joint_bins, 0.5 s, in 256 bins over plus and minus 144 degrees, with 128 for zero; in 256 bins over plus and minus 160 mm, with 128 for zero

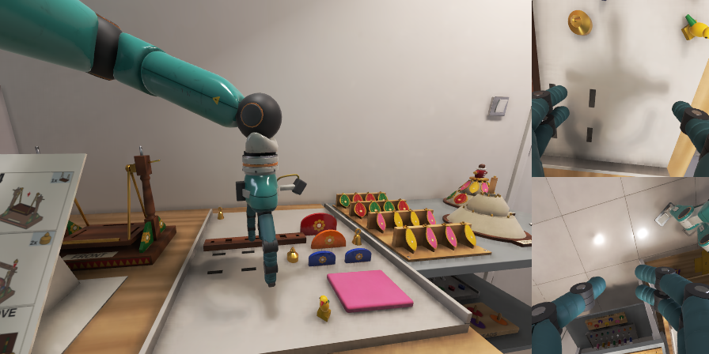R joints 5 146 -4 104 -35 70 56, 363 -408 327, 1 1 -100, -65 76 0, 29, tips 0 -24 145, 12 23 146, -12 23 147. L joints 90 82 -94 124 -92 66 -62, 374 281 86, 1 -1 -100, -53 -85 0, 106, tips 0 62 146, 12 -61 147, -12 -61 147. Torso joints 477. Base. Head 46 11. Camera 174 66 285, 68 70 -20, 72 -70 0

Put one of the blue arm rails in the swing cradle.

128 128 128 128 128 128 128 60 128 128 128 128 128 128 128 128 128 128 128 128 128 128 128 128 215 128 128 128 128 128 128 128 128 128 128 186 89 131 128 128
